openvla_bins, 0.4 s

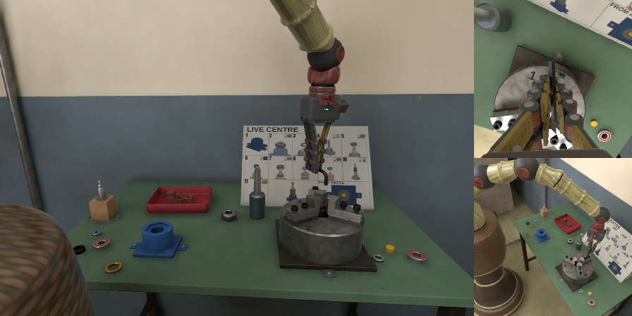R 210 18 758, -1 96 29, 94 -9 33, 6. Base. Camera 1168, -1 -96 -28

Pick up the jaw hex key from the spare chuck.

160 133 103 131 241 161 0 128 128 128
